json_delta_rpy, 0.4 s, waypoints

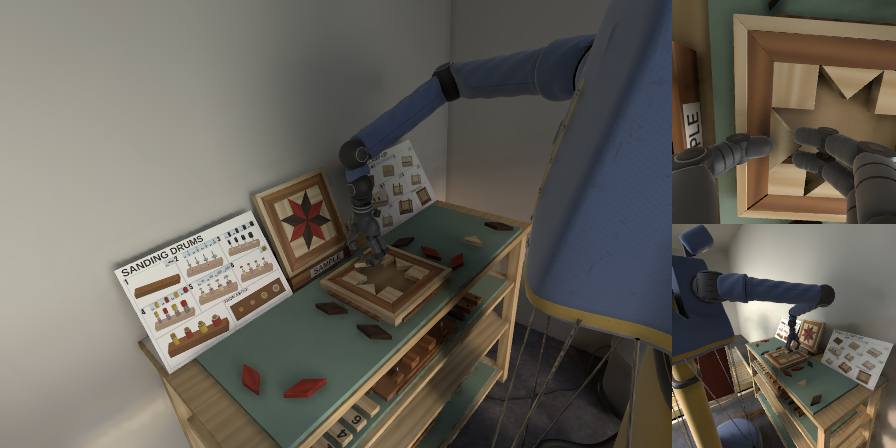R 664 -206 65, 0 0 -100, -97 24 0, 23, tips 0 -25 159, 15 20 160, -15 21 160. Camera 132 752 773, 49 -74 -46, -86 -51 -10

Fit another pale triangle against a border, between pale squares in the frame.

{"arm": {"position": {"x": -0.1, "y": 1.4, "z": -2.7}, "rotation": {"roll": 0.2, "pitch": -0.3, "yaw": -0.2}, "grip": 0.06, "thumb": {"thumb_x": 0.0, "thumb_y": 6.1, "thumb_z": -2.7}, "index": {"index_x": 0.0, "index_y": -5.5, "index_z": -2.3}, "middle": {"middle_x": 0.0, "middle_y": -5.5, "middle_z": -2.2}}}
